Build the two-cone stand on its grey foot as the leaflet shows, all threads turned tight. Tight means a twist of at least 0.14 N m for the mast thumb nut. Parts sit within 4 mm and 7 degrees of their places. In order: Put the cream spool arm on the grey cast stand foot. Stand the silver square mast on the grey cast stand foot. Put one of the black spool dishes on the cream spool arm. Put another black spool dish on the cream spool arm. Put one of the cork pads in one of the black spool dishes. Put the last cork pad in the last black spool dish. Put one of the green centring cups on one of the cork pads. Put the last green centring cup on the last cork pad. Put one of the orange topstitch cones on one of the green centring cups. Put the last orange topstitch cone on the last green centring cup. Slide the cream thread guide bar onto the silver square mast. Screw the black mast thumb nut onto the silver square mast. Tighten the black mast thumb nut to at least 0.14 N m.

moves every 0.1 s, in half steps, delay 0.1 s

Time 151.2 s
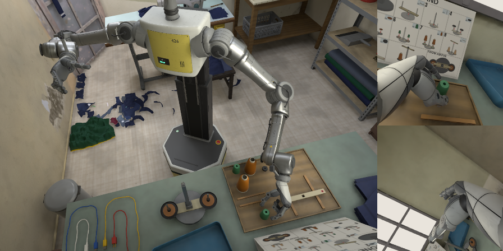C553 R384626410583493444444505417104t509490633i525612635m507613635r489613631e316659528 L567764328435565461449500586033t513484634i516417635m507453581r489457571e596707454

Lt500497500
Lt500499500i500504500m500500499
Lt500494499i501508499m500500497r500500498
Lt500499500i500499500m499500500r500500501
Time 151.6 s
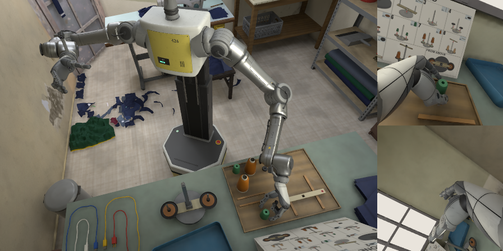C553 R384625410583493444444505417104t509490633i525612635m507613635r489613631e316659528 L566765327435565461449500586029t513482634i516420635m507453580r489457571e594709453

Lm500500501r500500501
L501498503
L503498504i500499500
hold
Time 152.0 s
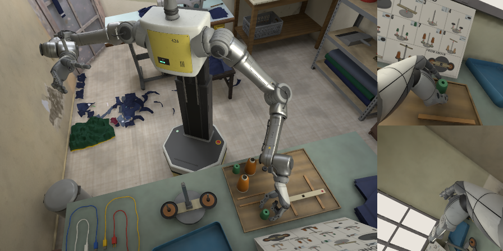C553 R384625410583492444444505417104t509490633i525612635m507613635r489613631e316659528 L566765327435565461449500586029t513480634i516418635m507453580r489457571e594709453

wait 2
Lt501497500i500503500
Lt501493500i500507500
Lt502490500i500510500
Lt502490500i500511500
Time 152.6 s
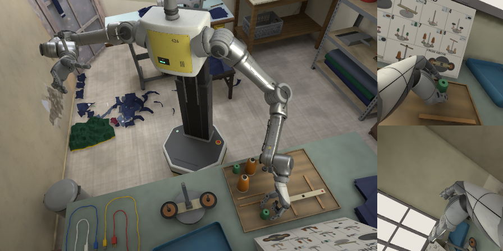C553 R384625410583492444444505417104t509490633i525612635m507613635r489613631e316659528 L566765327435565461449500586022t514476634i516423635m507453580r489457571e594708454

Lt502490500
Lt499500500i500502499
Lt500495498i501508497m500500498r500500498
Lt500489496i502514495m500500496r500500497
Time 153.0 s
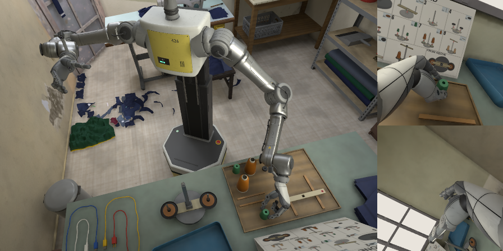C553 R384625410583492444444505417104t509490633i525612635m507613635r489613631e316659528 L566765327435565461449500586015t515472635i516427636m507453580r489457571e594708454

L500488500t501485496i502514496r500500497
L499472502t501484496i502514497m500500497r500500497
L492450507500498500500t501485496m500500497r500500497
L476432514500496500500t501485496m500500497r500500497e509500521
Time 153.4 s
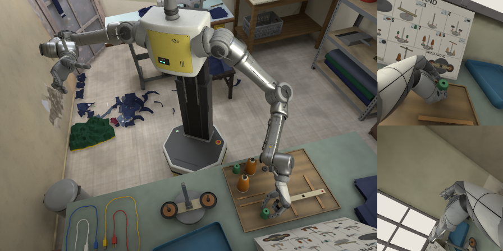C553 R385626410583493444444505417104t509490633i525612635m507613635r489613631e316659528 L566762327435565461448500586014t515471634i517429635m507453576r489456567e595708454

L449428522500492500500t501486497i502514496m500500497r500500497e492522530
L422440534500488500500t501486497m500500497r500499497e465554538
L402456544500484500500t501486497m500500497r500499497e438576541
L393470548499482502500t501486496m500500497r500499497e422584537
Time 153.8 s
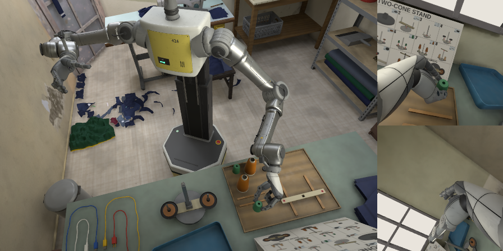C553 R385625410583492444444505417104t509490633i525612635m507613635r489613631e316659528 L554749333438565457442500582014t515471634i517429635m507453572r489456563e593712460

L389478548497482501500t501486496m500500497r500499498e411580528
L389482548497482501500t501486496m500499498e403576522
L389482548500482500500t501486497m500499498r499498499e399566517
L389484548502482501500t501486497e394560514
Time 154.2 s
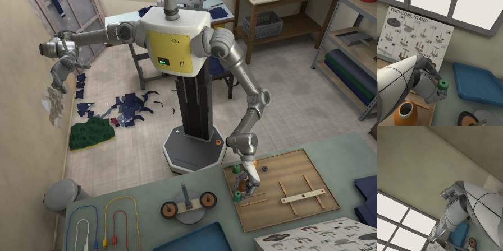C553 R384626410583492444444505417104t509490633i525612635m507613635r489613631e316659528 L533744342445565448432501573014t515471634i517429635m507452568r489455561e576728468

L389482548499482502500t501486497e388552511
L387482547499482502500t501486496e385546509
L386482549500482500500t501486496e384538507
L387482547500482500500t501486496e402526496
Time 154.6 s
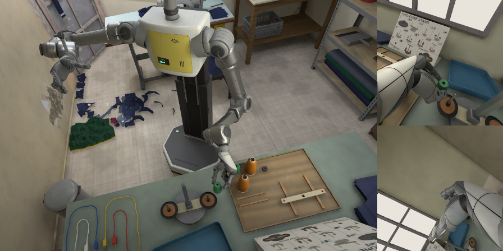C553 R384626410583492444444505417104t509490633i525612635m507613635r489613631e316659528 L511740351452565441422500563014t515471634i517429635m507452568r488453560e554740471

L387484547500482500500t501486496e422514484
L386482544501482503500t501486497e440506464
L386482537501482503500t501486497e447498439
L384482527500482500500t501486497e441492421
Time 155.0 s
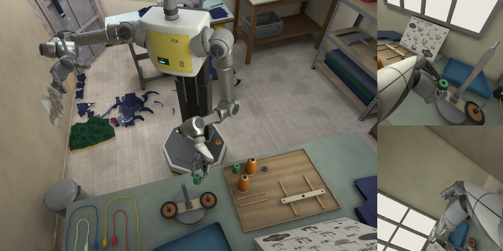C553 R384626410583492444444505417104t509490633i525612635m507613635r489613631e316659528 L488736361461564434414500551014t515471634i517429635m507452567r488453560e537743469

L385480505501480498500t501486496e409488422
L390480476502480501500t501486496e381484427
L408480444502482501500t501486496e384474424
L435482416502486501500t501486496e410464418
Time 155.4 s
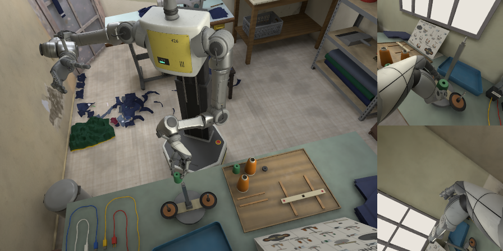C553 R384626410583492444444505417104t509490633i525612635m507613635r489613631e316659528 L466733359471564429407500537014t515471634i517429635m507452567r488453560e520741454

L459490401500488500500t501486497e433458419
L472498398500490500500t501486497e446458424
L480510416500492500500t501486497e461464442
L488524448t501486496e478478465
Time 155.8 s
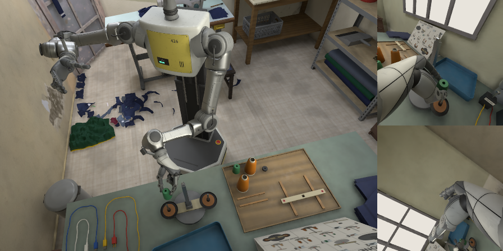C553 R384626410583492444444505417104t509490633i525612635m507613635r489613631e316659528 L457732338479565427404501529014t515471634i517429635m507452567r488453560e504733438

L495524476t501486496
L501514494499500502500t501486496
L503504499t501486496
Lt501486497
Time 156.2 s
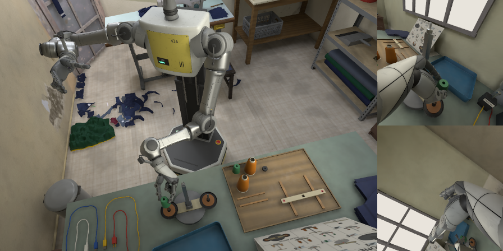C553 R384625410583492444444505417104t509490633i525612635m507613635r489613631e316659529 L456736333479565426404500527014t515471634i517429635m507452567r488453560e502731434

Lt501486497
Lt501486497
Lt501486496
Lt501486496
Lt501486496
L503498502t501486496
Lt501486497
Lt501486497
Lt501486497
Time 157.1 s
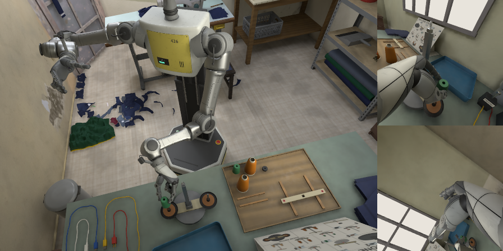C553 R384626410583492444444505417104t509490633i525612635m507613635r489613631e316659528 L456736333479565427404500527014t515471634i517429635m507452567r488453560e502731434

Lt501486496
L504500500t501486496
L504506500t501486496
L503512499501500498500t501486496
L503514499
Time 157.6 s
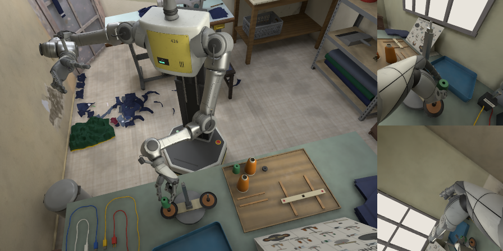C553 R384626410583492444444505417104t509490633i525612635m507613635r489613631e316659528 L456736333479565427404500527014t515471634i517429635m507452567r488453560e502731434

L503516499
L503516502
L503514502
L503508502
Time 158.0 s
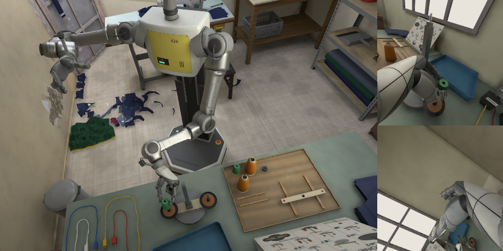C553 R384626410583492444444505417104t509490633i525612635m507613635r489613631e316659528 L456740333480565427404501527014t515471634i517429635m507452567r488453560e502731435

L502502501
hold
hold
L502516501
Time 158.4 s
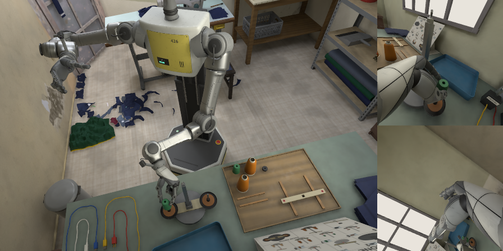C553 R384626410583492444444505417104t509490633i525612635m507613635r489613631e316659528 L456741333480565427404501527014t515471634i517429635m507452567r488453560e502731435

L502536501
L503548502
L503546502498500499500
L502542501
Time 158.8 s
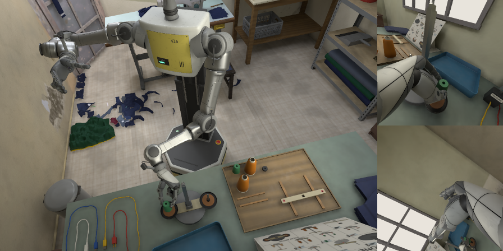C553 R384626410583492444444505417104t509490633i525612635m507613635r489613631e316659528 L456749333480565427404501527014t515471634i517429635m507452567r488453560e502732436

L502536501e504500497
L503526502
L504518500
L502508501
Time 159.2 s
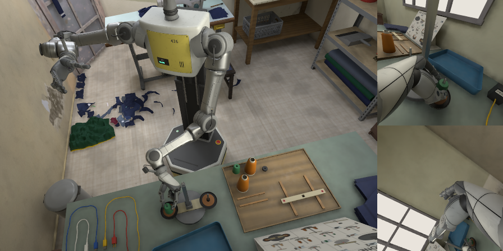C553 R384626410583492444444505417104t509490633i525612635m507613635r489613631e316659528 L456756333480565426404502527014t515471634i517429635m507452567r488453560e503733437

L502502501
hold
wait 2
Lt501489498i501511497
L502498501503500499500t500496499i500504499
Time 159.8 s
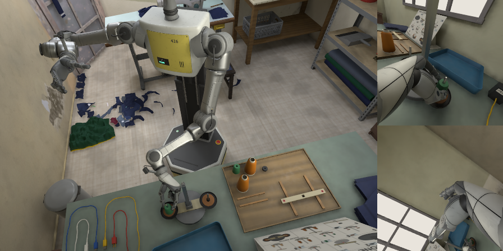C553 R384626410583492444444505417104t509490633i525612635m507613635r489613631e316659528 L456757333480565426404501527014t515471634i517429635m507452567r488453560e503733437

Lt500501500i500499500
hold
Lt500501500
Lt500501500i500499500
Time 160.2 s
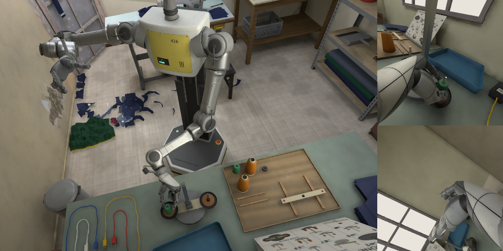C553 R384626410583492444444505417104t509490633i525612635m507613635r489613631e316659528 L456757333480566427404501527016t515472634i517427636m507452567r488453560e503733437

Lt499503500i500497500
L504496505t499507500i500492500m500501504r500501503
L507482516497500501500t499508500i500492500m500501506r501503507
L514468533t499505500m500500506r501503507
L527458550499498502500m499500507r500502507
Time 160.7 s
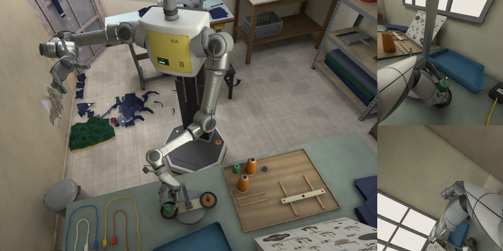C553 R384626410583492444444505417104t509490633i525612635m507613635r489613631e316659528 L456756333480566427404502527024t514477634i517421636m507452570r489454562e503733438

L544458561500494500500m499500506
L566474566503488499500m500501505r500500503e536522543
L583494565503482499500e541522546
L593504563503480499500m500500501e543522551
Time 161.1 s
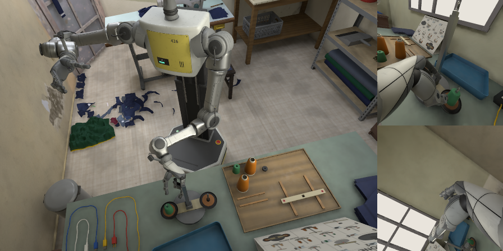C553 R384625410583492444444505417104t509490633i525612635m507613635r489613631e316659528 L465748346483566427403501524029t513481634i517418636m507453579r489457570e509738446

L596506562503480499500e542520553
L595506564504480500500e541516555
L595506564504478500500e541514555
L597506565505478498500e541512555
